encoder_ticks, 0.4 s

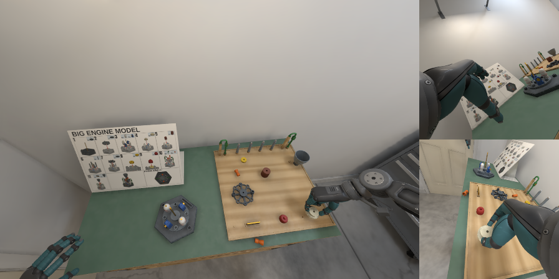R joints 36 91 -66 98 133 -60 -74, 348 -435 68, -27 13 -95, 43 90 0, 20, tips 15 21 124, 15 68 125, 7 44 66, -10 41 58. L joints 93 132 -137 126 11 40 38, 299 376 150, 64 -42 -64, -55 34 -76, 96, tips 15 12 123, 21 -106 124, 4 -106 125, -13 -107 122. Torso joints 503. Base. Camera 235 -9 722, 62 -8 -78, -12 -99 0
2461,3083,1294,3164,3559,1362,1202,20,15,21,124,15,68,125,7,44,66,-10,41,58,3103,3545,487,3479,2178,2507,2480,96,15,12,123,21,-106,124,4,-106,125,-13,-107,122,503,0,0,2048

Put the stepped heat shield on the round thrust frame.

2455,3098,1318,3362,3449,1553,1504,5,16,27,123,16,63,124,7,45,64,-10,42,57,3103,3545,487,3479,2178,2507,2480,96,15,12,123,21,-106,124,4,-106,125,-13,-107,122,503,0,0,2048
